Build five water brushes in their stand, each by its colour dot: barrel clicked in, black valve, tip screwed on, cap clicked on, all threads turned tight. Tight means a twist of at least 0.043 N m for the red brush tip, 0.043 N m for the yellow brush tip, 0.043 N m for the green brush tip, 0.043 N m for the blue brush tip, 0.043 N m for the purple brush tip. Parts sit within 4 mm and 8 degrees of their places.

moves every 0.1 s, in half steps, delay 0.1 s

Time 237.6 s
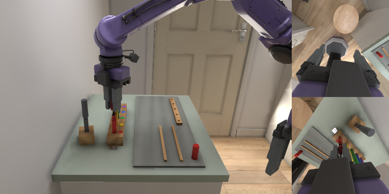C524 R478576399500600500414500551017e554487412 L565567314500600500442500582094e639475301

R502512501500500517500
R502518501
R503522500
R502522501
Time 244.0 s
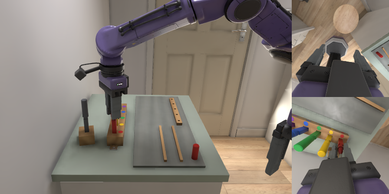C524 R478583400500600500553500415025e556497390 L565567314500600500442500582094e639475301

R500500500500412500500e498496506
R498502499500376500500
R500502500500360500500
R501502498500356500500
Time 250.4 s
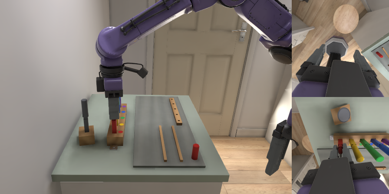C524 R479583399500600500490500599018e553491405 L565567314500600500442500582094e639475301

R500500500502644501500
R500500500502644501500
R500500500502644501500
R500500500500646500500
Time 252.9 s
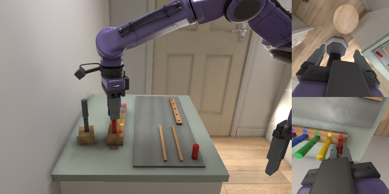C524 R479584399501600500536500407018e556497390 L565567314500600500442500582094e639475301

hold
hold
R500484500
R500456500e511486495
R507424497e523466495
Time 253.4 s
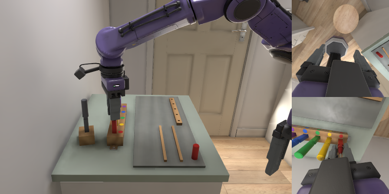C524 R478583399501600500536500407026e556497390 L565567314500600500442500582094e639475301

R520400492502496501500
R549406483502490501500
R584438472500486500500
R612478460500482500500
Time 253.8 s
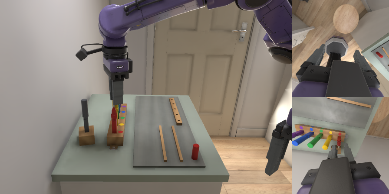C524 R481570398500600500537500407026e561490388 L565567314500600500442500582094e639475301

R629512455498482499500
R631534454501482498500
R630546456501482498500e588456477
R629554457501482498500e575452502
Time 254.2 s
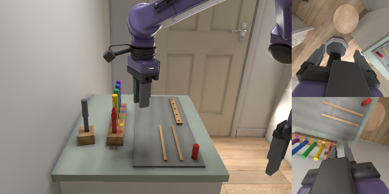C524 R502569391499600500547500412026e576481381 L565567314500600500442500582094e639475301

R628558456500480497500e562446527
R626560458500480497500e554456524
R622562457500480497500e546466521
R612560460500480500500e536476516
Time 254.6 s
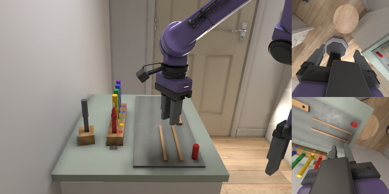C524 R522579384500600500556500417026e588473382 L565567314500600500442500582094e639475301

R597556464500480500500
R572542475500484500500
R542524486
hold
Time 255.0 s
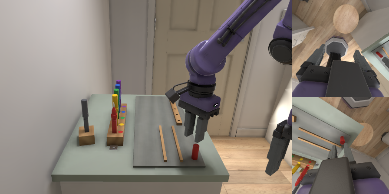C524 R536587378499600500564501423026e593470383 L565567314500600500442500582094e639475301

R504502498
hold
hold
R502522501
R502540501
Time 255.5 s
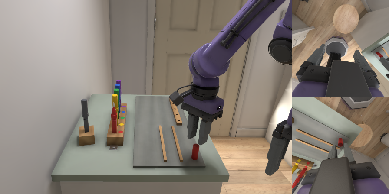C524 R539588378500600500565500424026e594470383 L565567314500600500442500582094e639475301

R502548501
R498542499
R498530499
R501524498
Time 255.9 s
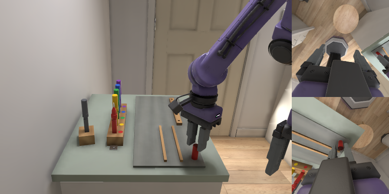C524 R539594378500600500565500424026e589472382 L565567314500600500442500582094e639475301

hold
hold
hold
R499500502498500499474
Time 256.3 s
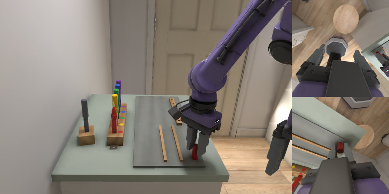C524 R539597378500600500565500424026e587474381 L565567314500600500442500582094e639475301

hold
hold
R500500500
hold
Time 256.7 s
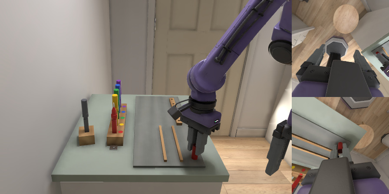C524 R539597378500600500565499424017e586474382 L565567314500600500442500582094e639475301

hold
R493478503
R481454506
R454432516
R430426526
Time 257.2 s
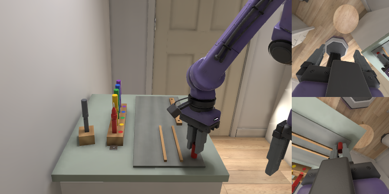C524 R538595378500600500565499424017e588473382 L565567314500600500442500582094e639475301

R408424532
R397428537
R393430539
R392432541
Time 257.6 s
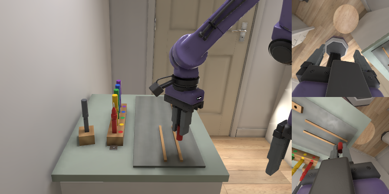C524 R525583382501600499565499424017e586471386 L565567314500600500442500582094e639475301

R390434539
R389436541
R388440540
R386444542
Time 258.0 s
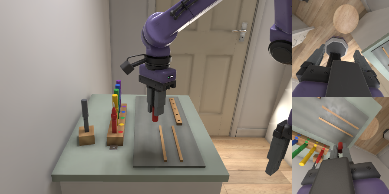C524 R507572389501600499565499424017e578472391 L565567314500600500442500582094e639475301

R385450540
R388460540
R400482536
R420502529
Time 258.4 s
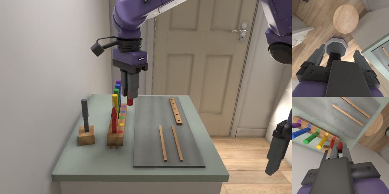C524 R489563396501600500565499424017e567478398 L565567314500600500442500582094e639475301

R452512519
R477508508
hold
hold
